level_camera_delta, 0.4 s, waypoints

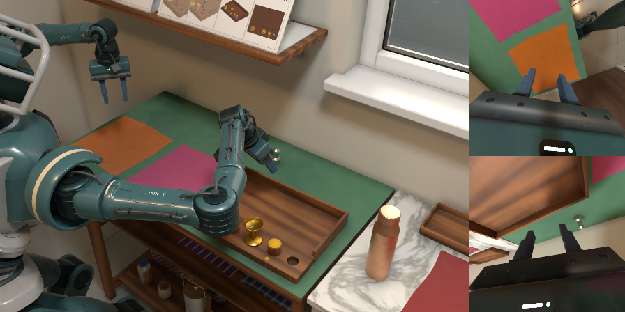R 71 860 1110, 40 87 28, -58 0 81, 50. L -367 773 1328, 0 100 0, -97 0 -22, 44. Base. Camera 983, -1 60 80, 100 2 0

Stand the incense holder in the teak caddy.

R500523651500557499503 L500500500 B500500500
